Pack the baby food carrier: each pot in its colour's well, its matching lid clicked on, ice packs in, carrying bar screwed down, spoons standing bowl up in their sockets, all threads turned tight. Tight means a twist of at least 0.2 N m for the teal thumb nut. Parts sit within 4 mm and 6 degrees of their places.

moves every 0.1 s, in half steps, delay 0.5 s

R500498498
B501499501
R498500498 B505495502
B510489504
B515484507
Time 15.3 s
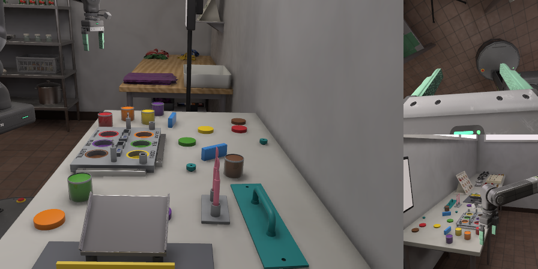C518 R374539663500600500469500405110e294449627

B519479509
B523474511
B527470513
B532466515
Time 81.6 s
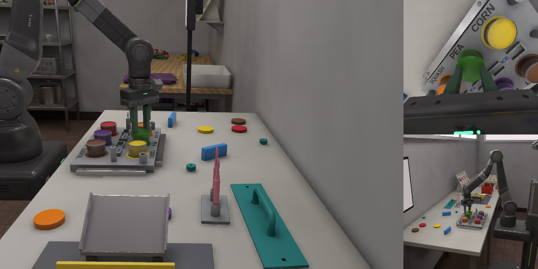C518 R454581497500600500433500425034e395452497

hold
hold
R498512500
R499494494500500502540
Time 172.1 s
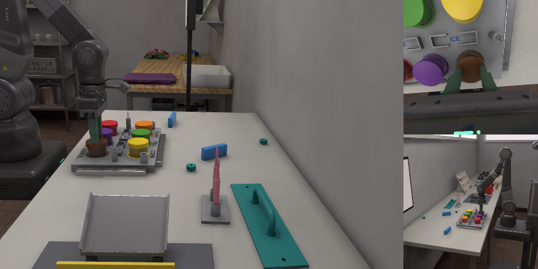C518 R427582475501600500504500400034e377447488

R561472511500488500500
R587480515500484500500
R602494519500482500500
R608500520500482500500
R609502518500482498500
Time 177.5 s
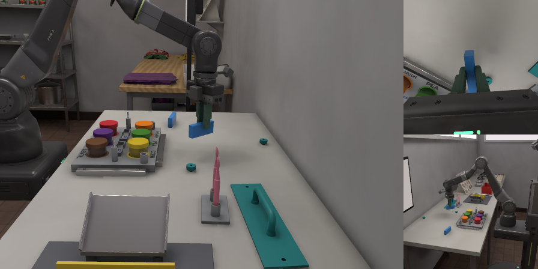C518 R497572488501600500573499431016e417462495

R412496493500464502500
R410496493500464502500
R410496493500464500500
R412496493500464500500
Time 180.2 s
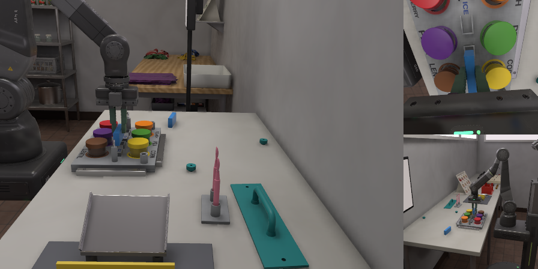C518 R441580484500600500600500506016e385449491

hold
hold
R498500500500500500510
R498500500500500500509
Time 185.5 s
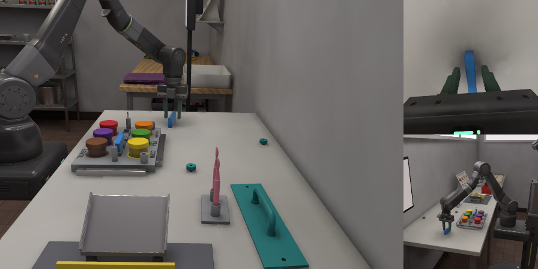C518 R473591569500600500599500489032e413471535

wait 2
R498478498
R495454493
R488430482
R481418467500498500500
R467424447500494500500
R456442429500494500500
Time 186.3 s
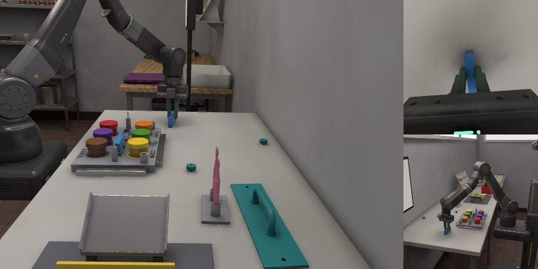C518 R473590569500600500599500489016e412471534

R449462418500494500500
R446478413500492500500
R444486411500492500500
R444486411500492500500
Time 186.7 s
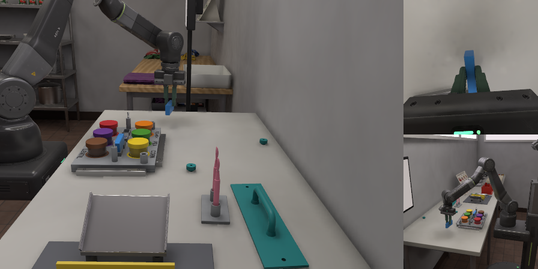C518 R469574562500600500600500491016e404462525

R447486409498492502500
R446488411498492502500
R446490411500494500500
R448494416500494500500
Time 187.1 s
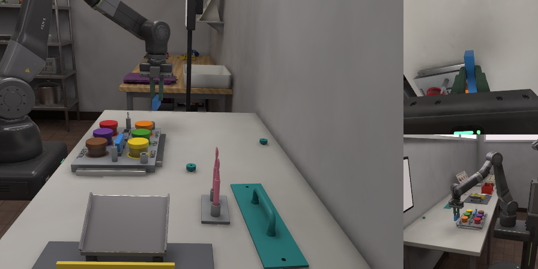C518 R458569544500600501600500496016e392453511

R457514433498494500500
R472532454498496500500
R487534476
R495526491
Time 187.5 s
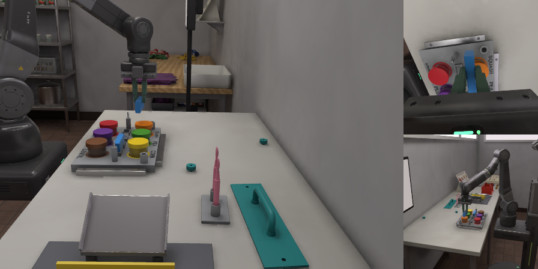C518 R446566524500600501600500502016e379448499

R498514498
R500504500
hold
hold
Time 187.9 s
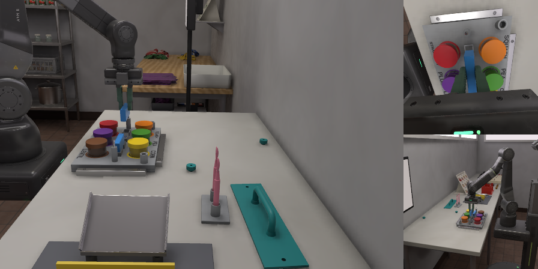C518 R439571513500600500600500505016e376447496

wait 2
R500500500
hold
R500500500
R500500500
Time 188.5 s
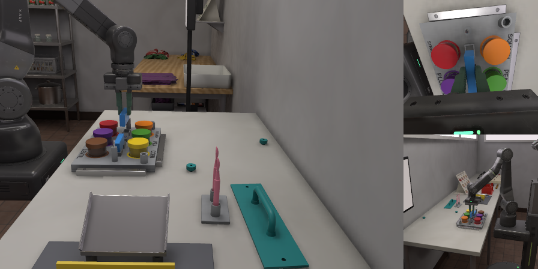C518 R439573513500600500600500505016e377448496

hold
R500502500
R498514500500498500500
R498528500
R500534500
R500534500
R498528498
R498522498
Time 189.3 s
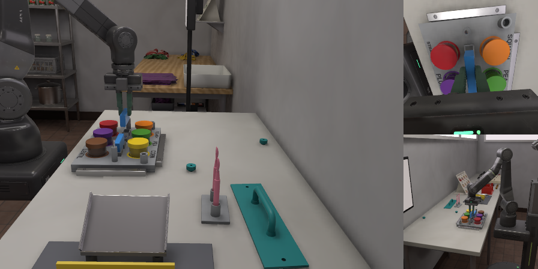C518 R439575514500600500600500505016e379448497

R498520500
R500516500
R500508500
hold
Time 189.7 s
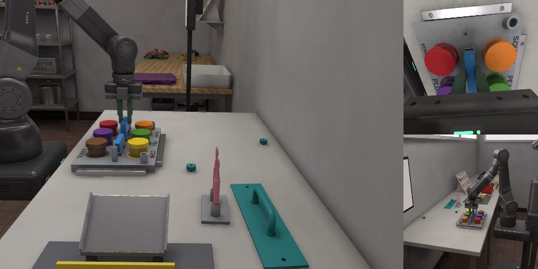C518 R439582514500600500600500505016e385449501

hold
R500500498500500500510
R500500498500500500509
hold
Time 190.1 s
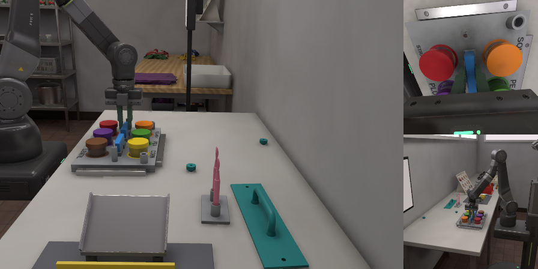C518 R439586514500600500600500505016e388450503

R498500500
hold
hold
R500490500
R500474500
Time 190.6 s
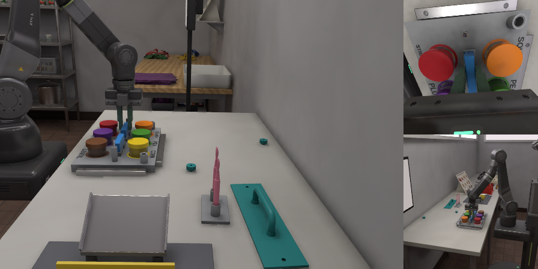C518 R439586514500600500600500505026e388450503

R510462485500500500515
R530456464
R549462442
R563472428
R570480419500498500500
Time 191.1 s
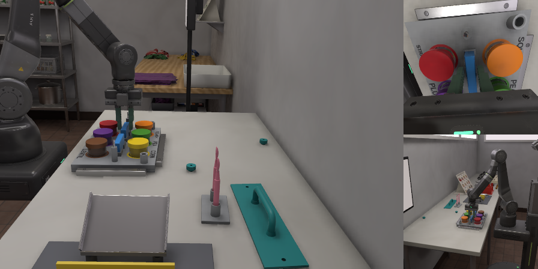C518 R439584514500600500600500505025e386450501

R573482418
R573482418
R572482420498498500500
R570482419
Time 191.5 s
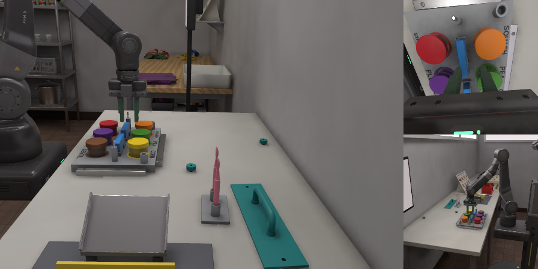C518 R447576505500600500600500506040e386449496

R570482419
R570482419
R570482419500498500500
R570482419
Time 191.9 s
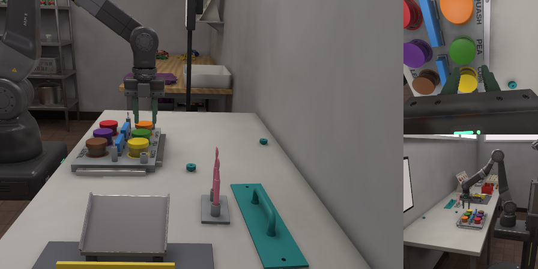C518 R463571487500600501600500507040e396452492

R570480419
R570480419498498498500
R570480421
R570482421
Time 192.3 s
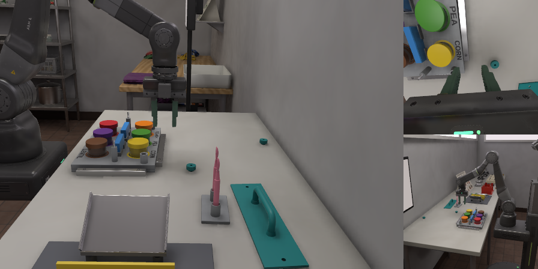C518 R479567469500600500600500508040e407456486

R570482421
R570480419500498500500
R568480421
R568482421
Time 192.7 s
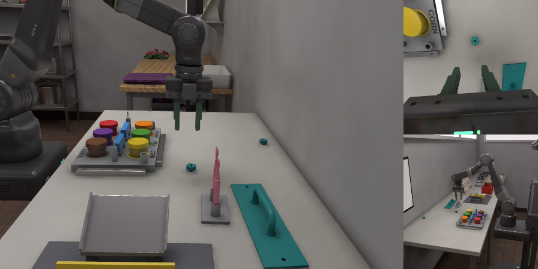C518 R495563451500600500600500509040e419463478

R570480421498498498500
R570488423
R568502425
R556522437
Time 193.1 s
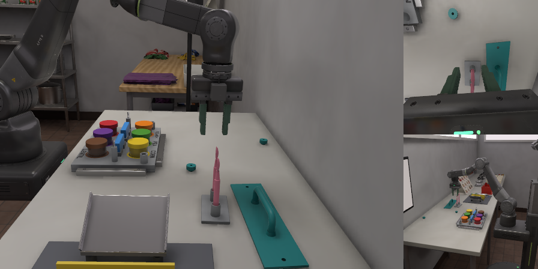C518 R511559433499600501599501510040e433474469

R536546459
R519552479
R507540493
R500524500
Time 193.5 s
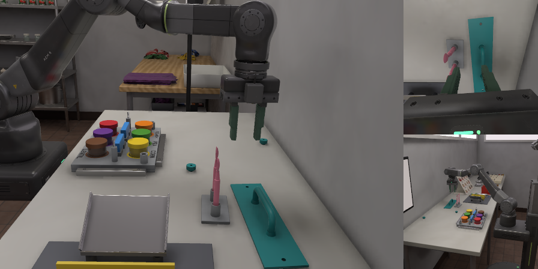C518 R526557415500600500599500511040e447494458

hold
R498500502500498500500
hold
hold
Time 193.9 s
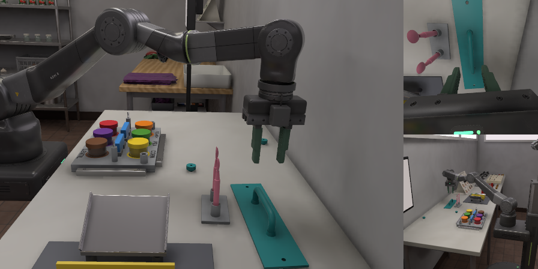C518 R534566407500600500599500511040e454507454

hold
hold
R497496506
hold
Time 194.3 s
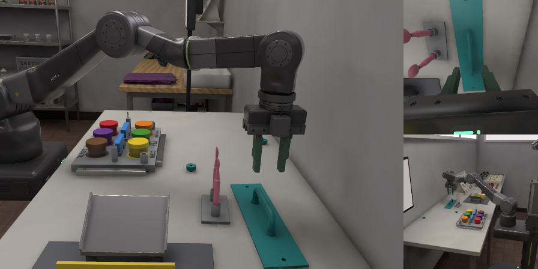C518 R534569407500600500599500512040e454508454

hold
R496498501
hold
R498500502
R498514502
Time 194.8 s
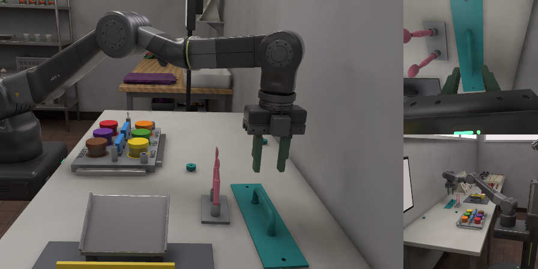C518 R534568407500600500599500512040e454507454

R497532504
R497552504500502500500
R497566504
R497564504
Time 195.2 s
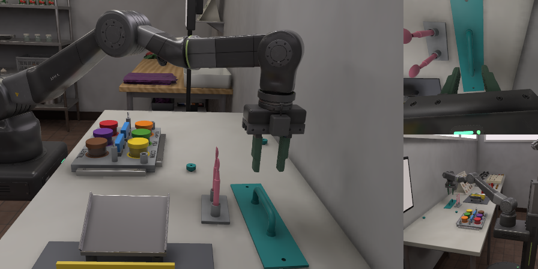C518 R534569407500600500599500512040e454507454

R497552504
R497536504
R498524502
R500512502
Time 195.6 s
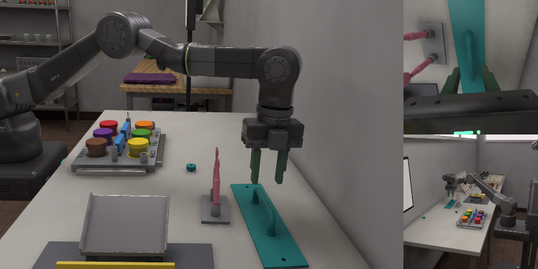C518 R533580407500600501599500511040e454509454

R498502502
hold
R498496502498502500468
hold
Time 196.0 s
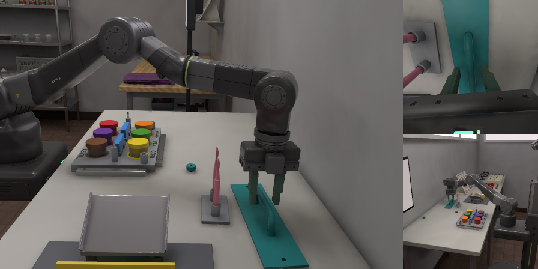C518 R534589407500600500599500511040e455511453

R498498502500500500500
hold
R498498502
hold
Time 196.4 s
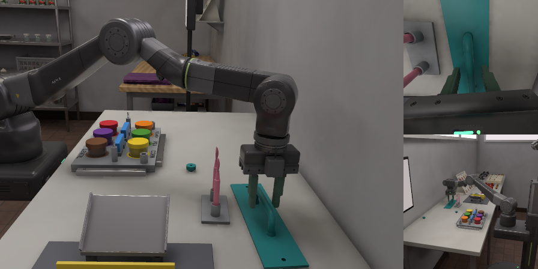C518 R533589407500600500599500510040e455511454

R498498502500500500495
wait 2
R498476502
R498452502
R498422502
R497402504
R495390505
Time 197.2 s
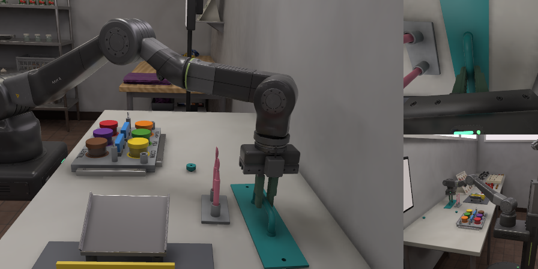C518 R534589407500600500599500510013e455511453

R491392509
R479398519
R465406533
R448424551
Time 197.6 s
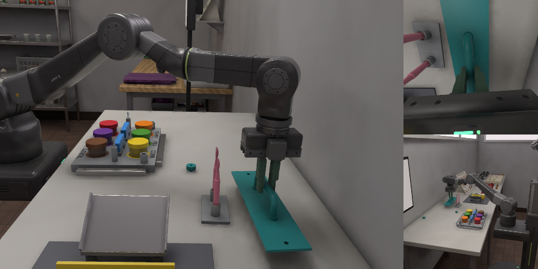C518 R534574407500600500599500510013e454507454

R434448563500502500500
R425476570
R423494574
R420506575
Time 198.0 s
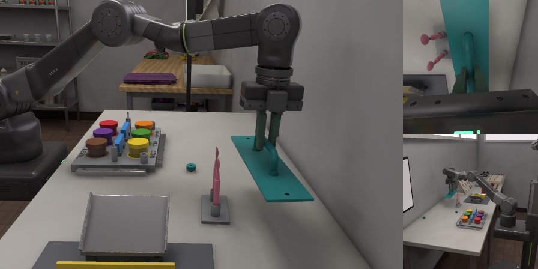C518 R529553411500600500599500510013e449497457

R420510575500502500500
R422512576
R423512574
R423512574
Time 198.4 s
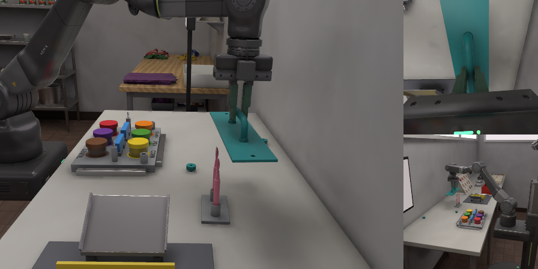C518 R514547426500600500600500509013e432474467

R421512573
R421512573500502500500
R423512574
R423512574502502502500
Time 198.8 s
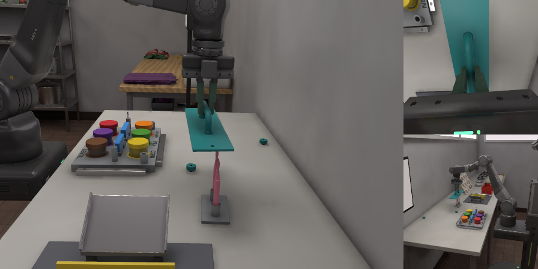C518 R497550442500600500600500509013e416461476

R423512572
R423512572
R423512574
R421512573500502500500
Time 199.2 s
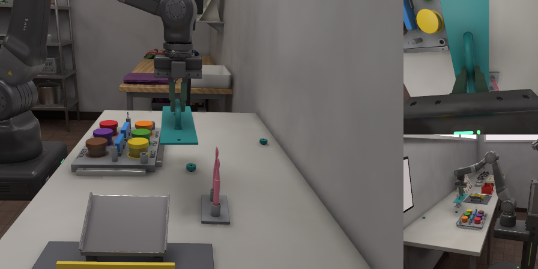C518 R481553458501600499600499507013e401453483

R421512571
R423514572
R427514570
R436514561502502500500
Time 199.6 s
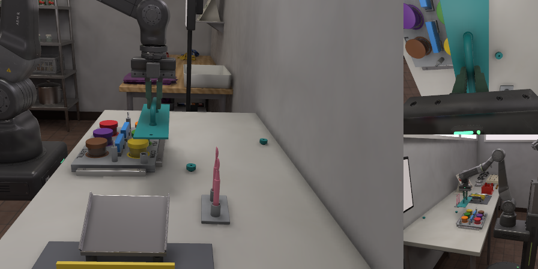C518 R464556475500600500600500507013e387449488

R449516547
R470520528
R488520512
R497514504
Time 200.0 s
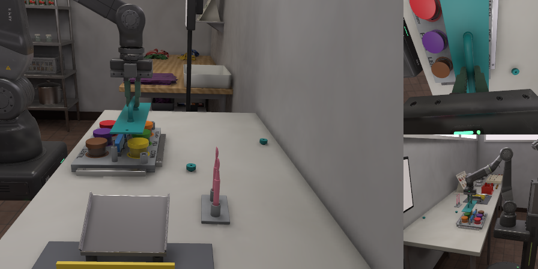C518 R447560490500600499600500506013e372447490

hold
hold
hold
hold
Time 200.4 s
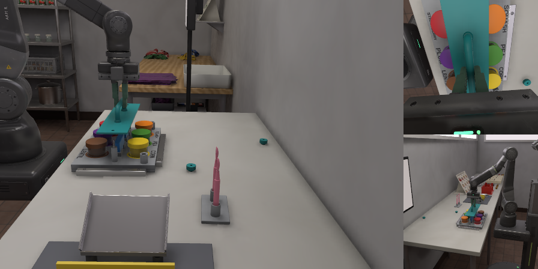C518 R440564498500600500600500505013e369446490

hold
R503500496
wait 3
R500508500
R500518500
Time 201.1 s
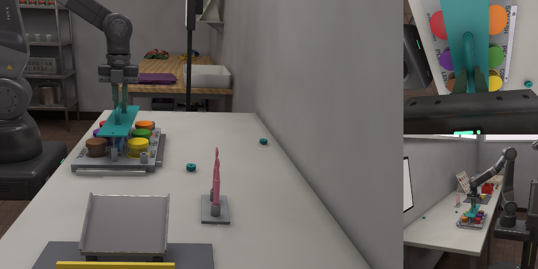C518 R440565498500600500600500505013e370446490

R500522500498500500500
R498520500
R498518500
R498518500
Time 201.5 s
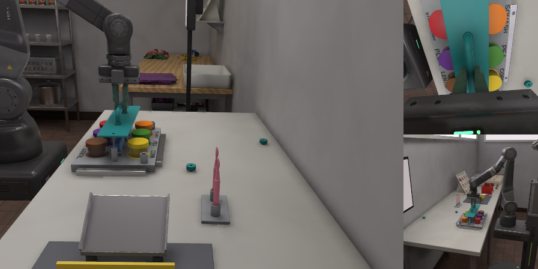C518 R440566497500600500600500505013e371446490

R500516500
R500514500
hold
hold
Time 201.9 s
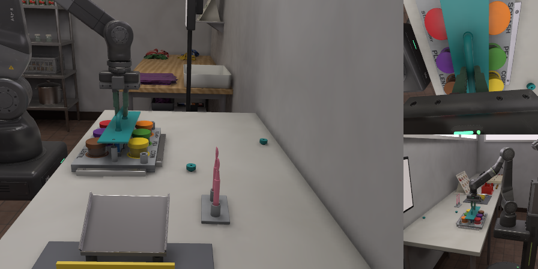C518 R440570497500600499600500505013e374447492

hold
R500500500500500500517
hold
hold
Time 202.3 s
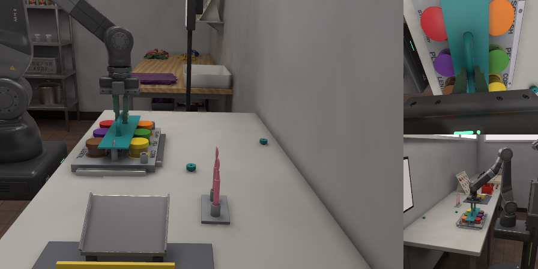C518 R440573497500600500600500505013e377447493

hold
R498500500
hold
R498486500
R500464500
